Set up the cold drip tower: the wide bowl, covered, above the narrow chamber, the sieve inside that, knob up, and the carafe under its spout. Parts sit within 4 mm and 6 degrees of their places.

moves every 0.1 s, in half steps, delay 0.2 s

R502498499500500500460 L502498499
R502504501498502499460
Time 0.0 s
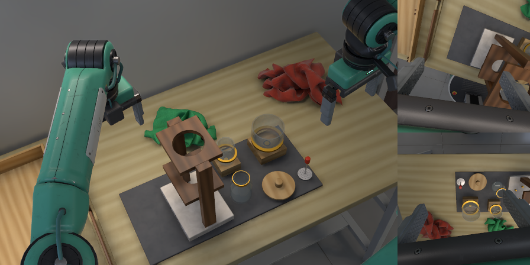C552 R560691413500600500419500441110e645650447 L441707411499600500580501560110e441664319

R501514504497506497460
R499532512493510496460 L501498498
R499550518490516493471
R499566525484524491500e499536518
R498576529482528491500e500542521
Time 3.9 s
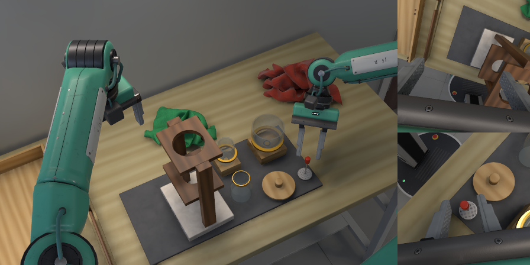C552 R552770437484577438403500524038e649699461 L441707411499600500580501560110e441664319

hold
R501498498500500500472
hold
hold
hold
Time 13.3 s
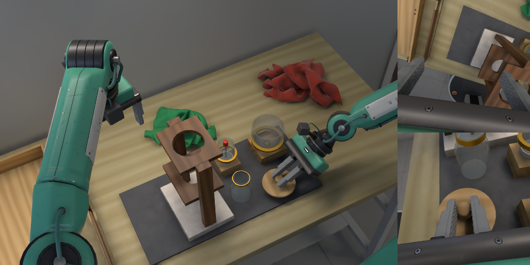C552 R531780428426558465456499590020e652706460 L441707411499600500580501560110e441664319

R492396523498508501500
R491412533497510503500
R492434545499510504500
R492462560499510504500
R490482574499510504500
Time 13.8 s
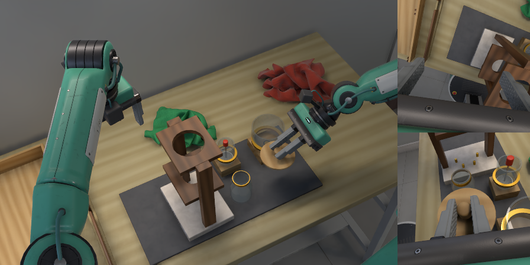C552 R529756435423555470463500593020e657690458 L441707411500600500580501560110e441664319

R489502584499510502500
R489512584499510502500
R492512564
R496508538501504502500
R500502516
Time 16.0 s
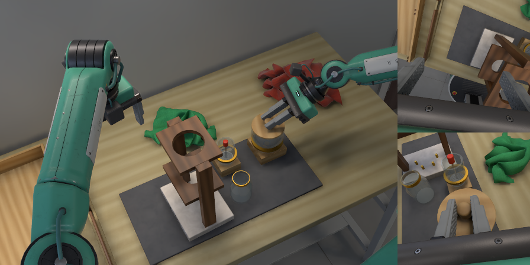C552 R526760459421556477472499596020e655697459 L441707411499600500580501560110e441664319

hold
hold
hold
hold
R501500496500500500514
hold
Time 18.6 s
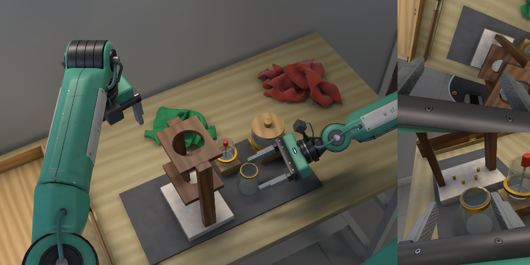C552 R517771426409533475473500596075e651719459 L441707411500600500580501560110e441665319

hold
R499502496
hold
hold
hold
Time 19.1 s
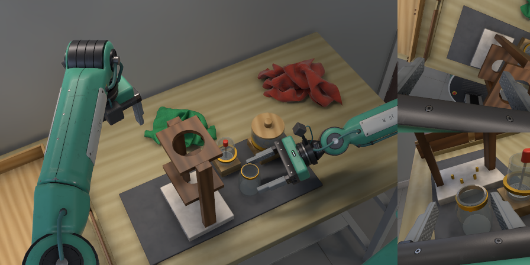C552 R516773426408530475473499596076e653727457 L441707411499600500580501560110e441665319

R500498500499504498500
R498498506499512498500
R495498509500520500500
R496502513500524500500
R495512509501518498500
R493522504
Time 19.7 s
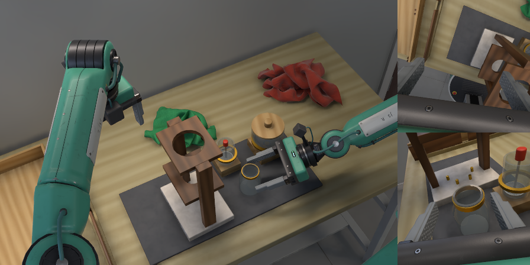C552 R516773427406531482481500598075e649719459 L441707411499600500580501560110e441665319

R488528499
R488528497
R488524497
R492518498
R497508497
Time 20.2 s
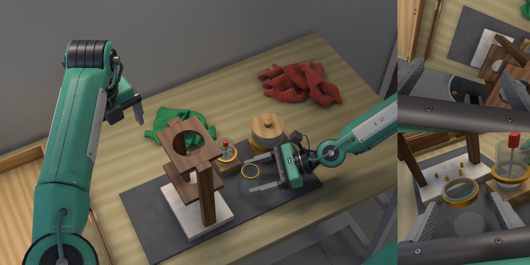C552 R513779429406531490489500599075e643719460 L441707411499600500580501560110e441665319

hold
R501498498
R501498498500502500475
hold
hold
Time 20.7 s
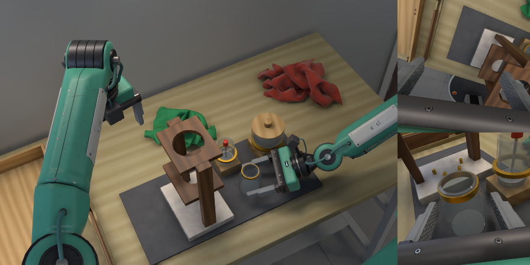C552 R512782429406531490489500599075e641721460 L441707411499600500580501560110e441665319

hold
hold
R500488500
R501478498
R496472486502498501500
R489470474502496501500
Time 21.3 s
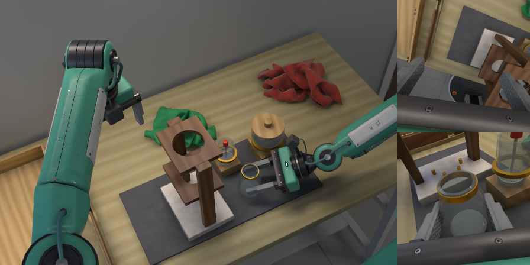C552 R512781429406531491490500600056e641720460 L441707411500600500580501560110e441665319

R477468471500492500500
R468470474500490500500
R461474483500488500500
R457480490500488500500
R465490492499490502500
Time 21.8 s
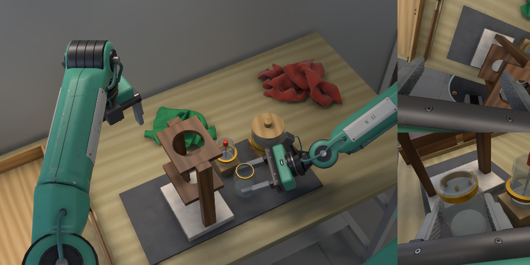C552 R507774424406531486485499599056e635714462 L441707411499600500580501560110e441665319

R475500491499492502500
R490502493
hold
hold
hold
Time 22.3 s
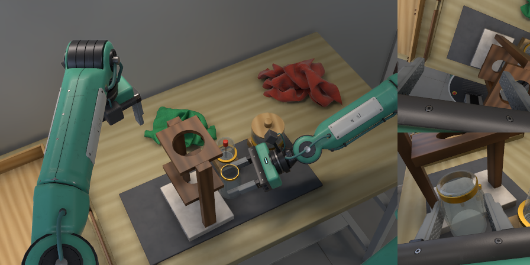C552 R499772422407531478477500597056e629717461 L441707411500600500580501560110e441665319

R488498497
R477498494
R467498491501500498500
R460498487
R452498487
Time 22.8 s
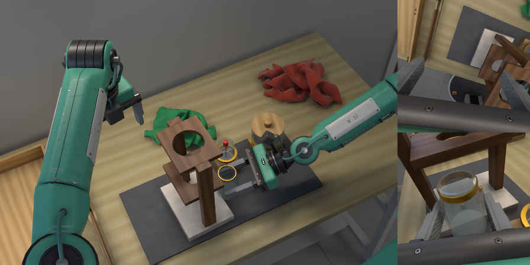C552 R496772421407531478477500597056e626717461 L441707411499600500580501560110e441665319

R448498485
R450498486
R456498488
R467496491
R477496494
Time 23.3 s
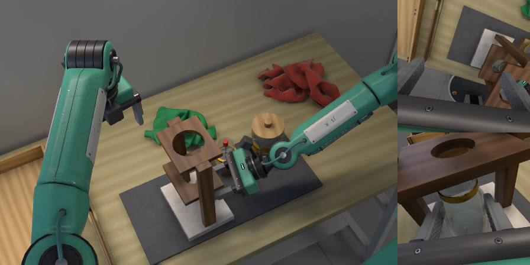C552 R483772418408532478477500597056e612715460 L441707411500600500580501560110e441665319

R485502494
R491508495
R497510497
R501510498
R502510499
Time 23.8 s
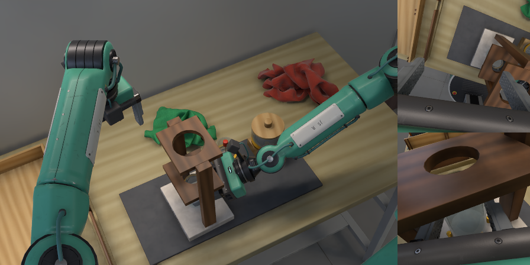C552 R476773416408532478477499597056e605716458 L441707411500600500580501560110e441665319

R502510499
R502508501
R502504499
hold
R502498499
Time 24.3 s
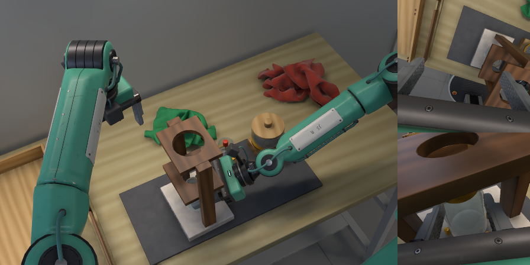C552 R476777416408532478477499597056e605719458 L441707411500600500580501560110e441665319

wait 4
R502498501
hold
hold
hold
R502500499500500500511
hold
hold
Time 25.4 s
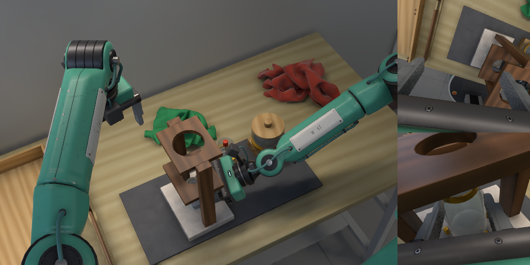C552 R476777416408532478477500597056e605720458 L441707411500600500580501560110e441665319

hold
R508496500
R520496503
R535496508
R554496513
R567492514
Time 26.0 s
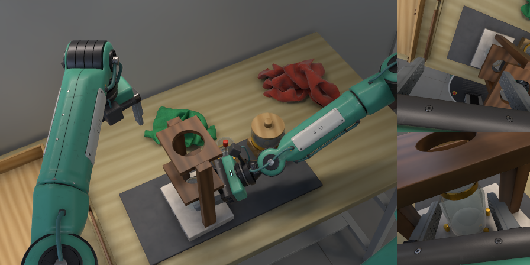C552 R478777417408532478477500597067e607720458 L441707411500600500580501560110e441665319

R569490515
R561490513500502500500
R549492512
R539488511499510502500e526476505
R534484514499522504500e507458506
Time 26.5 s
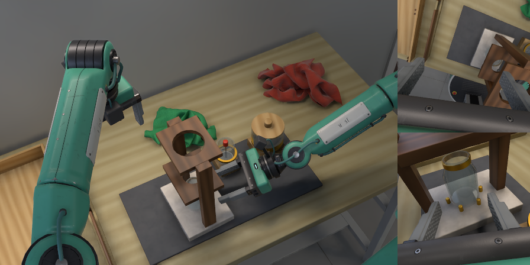C552 R494776421408532479478500597067e623719461 L441707411500600500580501560110e441665319

R527480514501530504500e496456505
R523482515501534502500e489472501
R519482514501536502500e484484500
R517482515499536504500e484494500
R514484518501536504500e478502498
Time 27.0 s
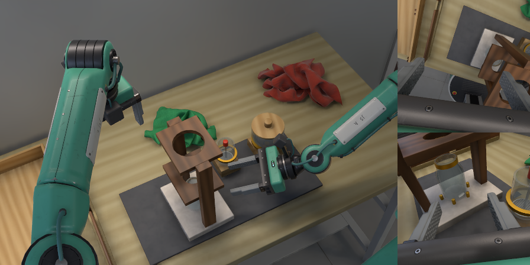C552 R502772425404529498498499600067e626710462 L441707411500600500580501560110e441665319

R511484520501536504500e476508497
R508484523501536504500e476512497
R507488527501536504500e472514496
R505490533503536505500
R503490534503536503500
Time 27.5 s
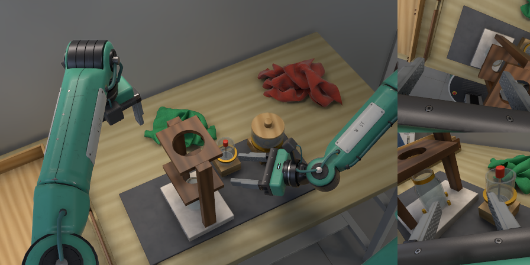C552 R506768430408526531532500595067e621710462 L441707411500600500580501560110e441665319

R500490537503536503500
R496492538501536502500
R493494533501532502500
R494494521501522502500
R497496512501512502500
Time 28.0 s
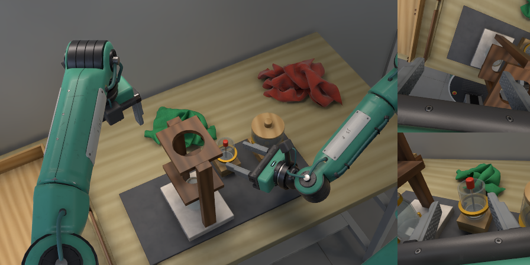C552 R506766440423522560561499579067e613715460 L441707411500600500580501560110e441665319

hold
R502498501500502500500
hold
hold
R497504503
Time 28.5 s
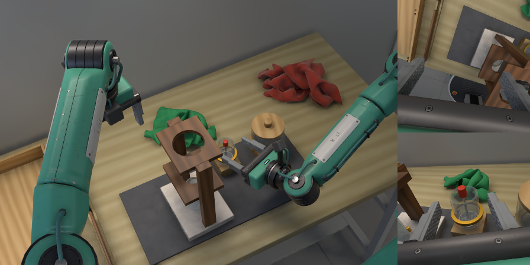C552 R504765443430521568570500572067e609717459 L441707411500600500580501560110e441665319

R491510510
R485514517e488502497
R483518518
R483516518
R486514515
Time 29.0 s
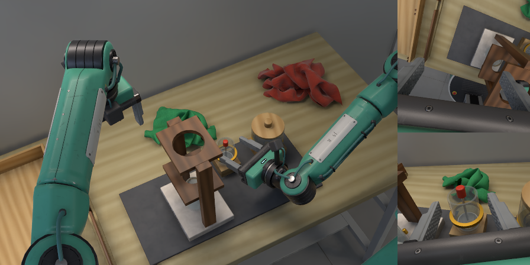C552 R502767446430521568570500572067e608718459 L441707411500600500580501560110e441665319

R489510511
R492508508
R495504505
hold
hold
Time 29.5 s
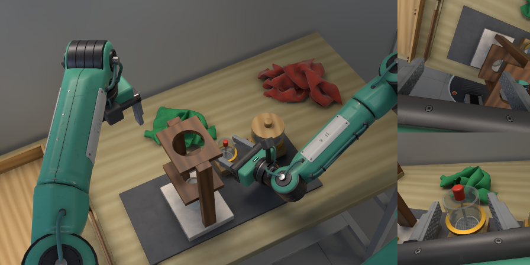C552 R498771450430521568570500572067e606719458 L441707411500600500580501560110e441665319

R503496497500500500474
hold
hold
hold
R502496501
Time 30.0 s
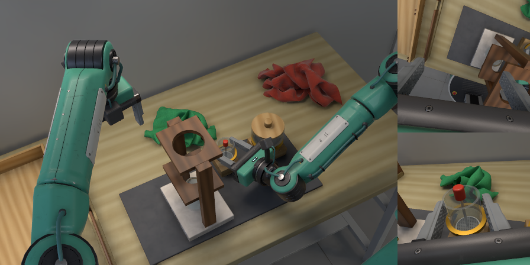C552 R498771450430521568570499572046e606719458 L441707411500600500580501560110e441665319

R502488501500500500494
R502474499
R502462499
R501456498500498500500
R500456494502490501500
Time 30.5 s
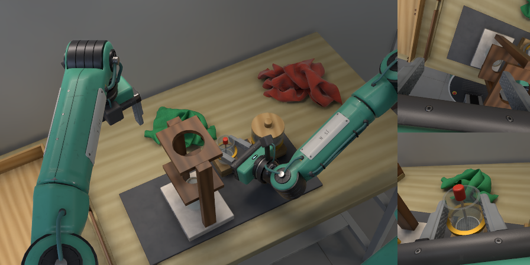C552 R498768450430521568570499572046e606718458 L441707411500600500580501560110e441665319

R501460488501482502500e521466508
R502462480503474505500
R503462476503468505500
R503464474503466503500
R503466474501464502500
